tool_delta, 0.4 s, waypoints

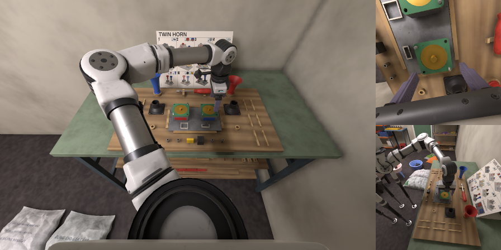R 122 450 483, 0 100 0, -3 0 100, 86. Base. Head 0 52. Camera 1424, 0 79 61, 100 0 0

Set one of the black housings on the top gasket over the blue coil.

R400534516501500477466 B500500500
